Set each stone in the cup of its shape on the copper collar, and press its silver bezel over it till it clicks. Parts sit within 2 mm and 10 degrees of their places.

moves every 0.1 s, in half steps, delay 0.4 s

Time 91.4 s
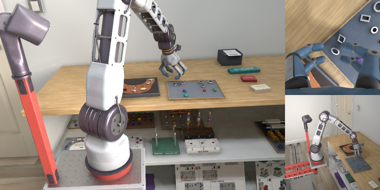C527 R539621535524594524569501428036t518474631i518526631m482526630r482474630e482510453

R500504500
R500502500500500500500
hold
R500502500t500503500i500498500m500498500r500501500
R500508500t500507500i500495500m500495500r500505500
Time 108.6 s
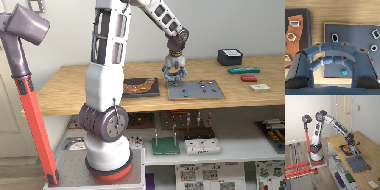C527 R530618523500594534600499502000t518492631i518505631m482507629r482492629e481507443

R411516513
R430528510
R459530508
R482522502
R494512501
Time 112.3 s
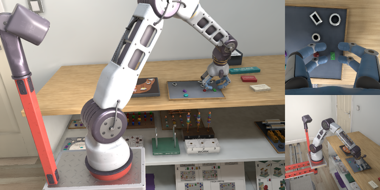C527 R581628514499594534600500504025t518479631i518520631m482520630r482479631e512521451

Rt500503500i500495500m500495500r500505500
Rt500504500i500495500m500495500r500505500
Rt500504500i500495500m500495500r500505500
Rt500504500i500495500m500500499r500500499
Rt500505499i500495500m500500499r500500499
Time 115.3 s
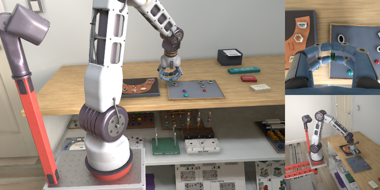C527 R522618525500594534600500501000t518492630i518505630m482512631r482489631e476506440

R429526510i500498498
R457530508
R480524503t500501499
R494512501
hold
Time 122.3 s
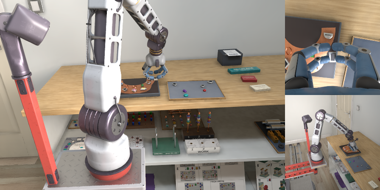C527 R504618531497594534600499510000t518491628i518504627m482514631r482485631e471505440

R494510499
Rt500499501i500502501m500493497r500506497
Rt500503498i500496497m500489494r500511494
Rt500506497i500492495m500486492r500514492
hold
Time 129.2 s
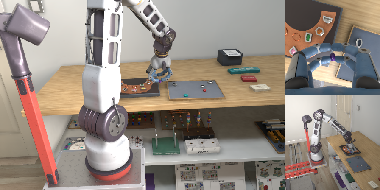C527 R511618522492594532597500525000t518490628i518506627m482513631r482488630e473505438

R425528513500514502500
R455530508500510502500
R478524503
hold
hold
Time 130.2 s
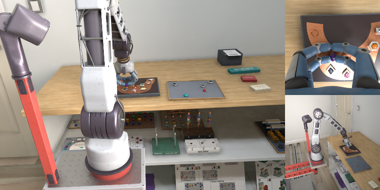C527 R474625530500594534600500501000t518490628i518505627m482513631r482488630e464504437

R500506502493506497500
R500506502495504497500
R500506500
hold
R500504500
hold
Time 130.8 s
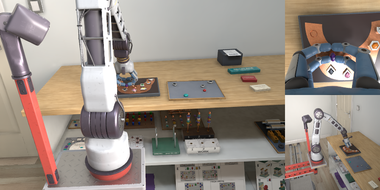C527 R474626530502595531600499498000t518490628i518505627m482513631r482488630e464505439

hold
hold
R500502500t500499500i500501500m500493496r500507496
R500504500t500493501i500509502m500501498r500499498
R500502500t500486504i500517504m500510500r500490500
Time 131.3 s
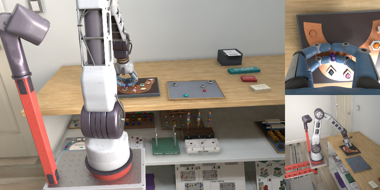C527 R474626530502595531600498498000t518490628i518505627m482513630r482487630e464505440

R500498500t500486503i500518504m500513501r500487501
R500486500t500491501
R504476499
R525466502500498500500m500502500
R553462506500494502500i500501500
R578472510500490502500
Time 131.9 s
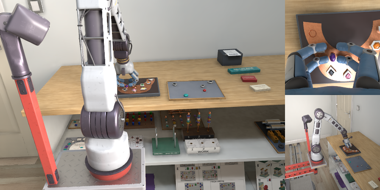C527 R474626530502595531600498498029t518476631i518522631m482522630r482478630e464505439

R597490512500490500500
R604500513502490500500
R605500510502488500500
R606500512502488500500
R604502513502488500500
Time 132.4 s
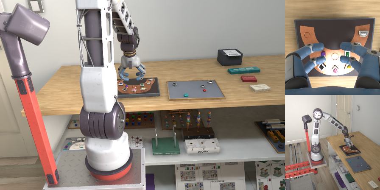C527 R487618531499595531600500503035t518474631i518525631m482525631r482475631e467505438

R604510513502488500500
R601520511500488500500
R588530508500490500500
R569534506501494498500
R542532505501496498500
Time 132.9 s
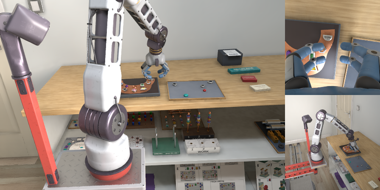C527 R513618534495594533599500513035t518474631i518525631m482526631r482474631e476507445

R519526504
R506516501500500500500
hold
hold
hold
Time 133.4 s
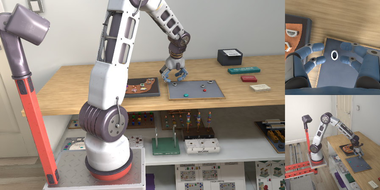C527 R534626536493594533598500522035t518474631i518525631m482526631r482474631e489513455

R500508500t500504500i500496500m500496500r500504500
R500514500t500508500i500493500m500493500r500507500
R500512500t500510500i500490500m500490500r500510500
Rt500510500i500489500m500489500r500511500
Rt500507500i500494500m500495500r500505500
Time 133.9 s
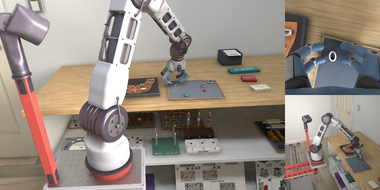C527 R535628536493594533598500522034t518475631i518525631m482525631r482475631e491514456

Rt500505500i500494500m500499500r500501500
Rt500495499i500498498m500496498r500504498
Rt500495499i500497497m500494497r500506497
Rt500495499m500494497r500506497
R500498500t500499499
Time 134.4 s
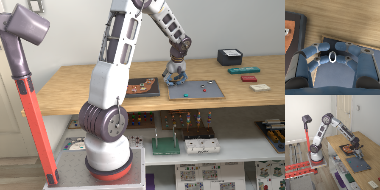C527 R535630536493594533598500522010t518488631i518513631m482516631r482484632e491514457

R500482500
R496464499502502500500t500501499i500499499m500493496r500507496
R475456498502504500500i500498499m500492496r500508496
R447456494500504500500t500502499i500497498m500491495r500509495
R422466491500506500500i500497499m500490495r500510495
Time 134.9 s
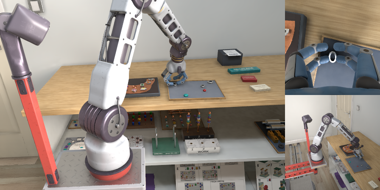C527 R535628536493594533598500522011t518483629i518510628m482516631r482484631e491514456

R403478490500510502500t500502499i500497499r500511494
R396490487500510502500i500497499m500489494
R394496488500510500500t500502499m500488493r500512493
R394500488500510500500i500498499m500487493r500513493
R396500487500510500500i500498499
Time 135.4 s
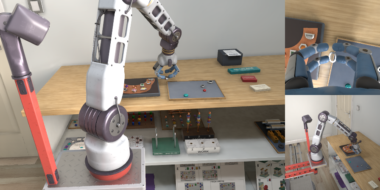C527 R521619535495594534599500517006t518485628i518507627m482516631r482484631e482509449

R397500489500510502500
R399500489499510502500
R411510490499508502500
R430518492500506500500
R458522495
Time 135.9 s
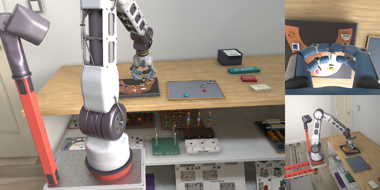C527 R490618532499594535600499506001t518487627i518504625m482516631r482484631e467504437

R481518498500502502500
R494512499
hold
hold
hold
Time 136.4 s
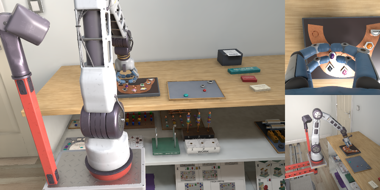C527 R474622530500594534600499501000t518487627i518503625m482516631r482484631e464504435

hold
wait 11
R500506500494500499500
R500510500487500499500
R499512502489500498500
R499512502
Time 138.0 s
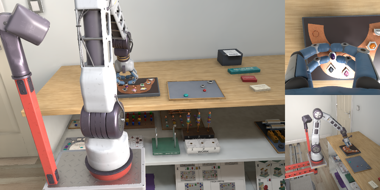C527 R474623530500594534600500500000t518487627i518503625m482516631r482484631e464504436

R500514500
R500514498
R500518500r500513493
R500522500
R500522498
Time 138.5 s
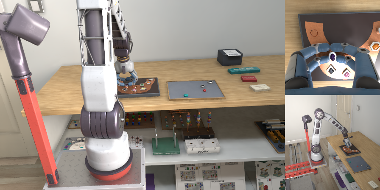C527 R473626530500596528600499500000t518487627i518503625m482516631r482484631e464505440

R500518498r500513495
R500504498
R500492498
R500492498
Rr500513493
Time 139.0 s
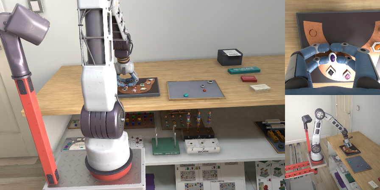C527 R474627530500596528600499500000t518487627i518503625m482517629r482484628e464505442

hold
hold
hold
hold
hold
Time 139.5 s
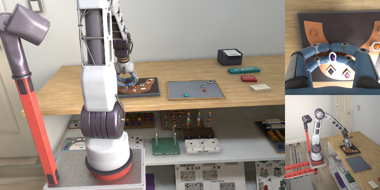C527 R474626530500596528600499500000t518487627i518503625m482516631r482484631e464505441

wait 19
R500498500
Rt500499501i500503501m500490494r500510494
R500490500t500493502i500512503m500499497r500501497
R503478497t500488504i500520505m500507499r500492499
R524464490502498500500t500489504i500518504m500510500r500490500
R551462482502494500500t500494502
R578474474500492500500m500505501
R595492466500490500500
R601500464502490500500t500500499i500501500
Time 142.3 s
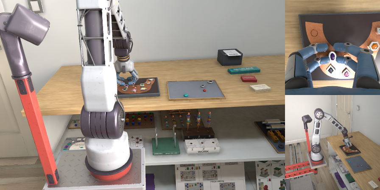C527 R474623530500596529600499501023t518478630i518517629m482518630r482482629e464504437

R602500464502490500500
R602500464500490500500
R602500464500490500500
R602500464502490500500
R602504464502490500500
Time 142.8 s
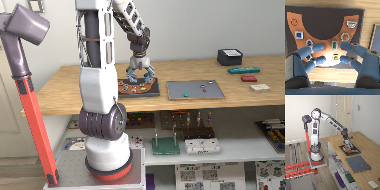C527 R495618522498595530600500508034t518475631i518525630m482525631r482475630e466504432

R601514464501488498500
R599526467500490498500
R586532472500492500500
R566536476502494500500
R541530484502496500500
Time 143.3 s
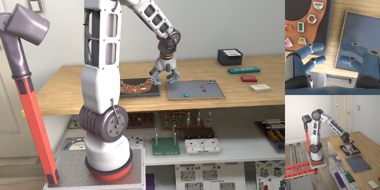C527 R523618512494595532598501518034t518475630i518525630m482525631r482475630e474505435

R519520494
R506510499
hold
hold
hold
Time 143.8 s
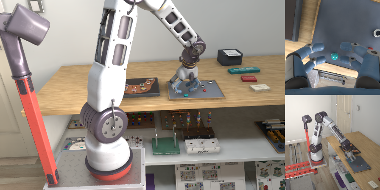C527 R543626504491594533597501525034t518475630i518525630m482525631r482475630e489509440

R500510500t500504500i500497500m500496500r500503500
R500518500t500507500i500493500m500493500r500507500
R500514500t500510500i500490500m500490500r500510500
Rt500504500i500495500m500495499r500505500
Rt500499499i500497498m500497498r500503498
